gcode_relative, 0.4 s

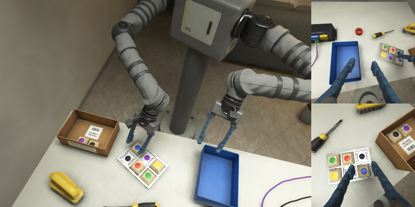R 632 99 65, 40 -3 -92, -2 -100 3, 55. L 492 345 194, 54 9 -84, 17 -99 0, 54. Camera 915 378 853, -51 -36 -78, -64 76 7

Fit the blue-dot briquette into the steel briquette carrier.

T1 G91 G1 X-35.0 Y-19.5 Z69.5 A0.1 B0.3 C0.1 S79.7
